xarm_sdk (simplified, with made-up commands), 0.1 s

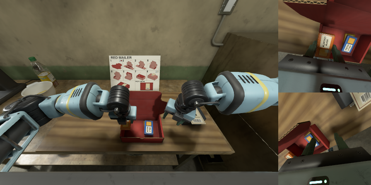R 382 -164 1012, 15 9 -99, -44 -89 -14, 62. L 382 66 1000, 20 0 -98, -4 -100 -1, 49. Base. Head 0 42. Camera 125 -1 1427, 74 0 -67, 0 -100 0
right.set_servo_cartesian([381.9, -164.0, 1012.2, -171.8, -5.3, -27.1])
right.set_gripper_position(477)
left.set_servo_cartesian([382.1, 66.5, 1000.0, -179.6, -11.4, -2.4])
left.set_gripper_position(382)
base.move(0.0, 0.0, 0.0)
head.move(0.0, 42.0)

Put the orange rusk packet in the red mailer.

right.set_servo_cartesian([403.1, -220.8, 1020.1, -168.7, 0.6, -43.2])
left.set_servo_cartesian([385.0, 42.4, 996.0, -179.5, -11.9, -1.4])
left.set_gripper_position(341)
base.move(-0.2, 0.2, 0.0)
